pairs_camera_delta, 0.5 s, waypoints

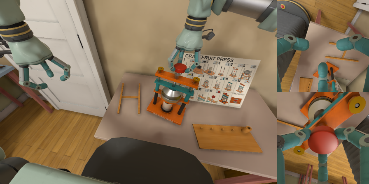R 177 -107 466, -1 68 73, -18 72 -67, 45, tips 0 -30 146, 26 15 146, -27 15 146. L -301 -39 392, 0 68 74, -63 -57 53, 50, tips 0 33 133, 28 -16 134, -28 -16 134. Base. Camera 600, 0 -68 -73

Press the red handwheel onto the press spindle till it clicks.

R: position x=-1 y=+14 z=+15 rotation rx=-0.3 ry=-0.2 rz=+0.2 grip=-15 thumb thumb_x=+0 thumb_y=+14 thumb_z=-4 index index_x=-18 index_y=-10 index_z=-7 middle middle_x=+16 middle_y=-11 middle_z=-7 | L: position x=+0 y=+0 z=+0 grip=+1 thumb thumb_x=+0 thumb_y=+0 thumb_z=+0 index index_x=+0 index_y=+0 index_z=+0 middle middle_x=+0 middle_y=+0 middle_z=+0 | base forward=+0 left=+0 turn_left=+0.0
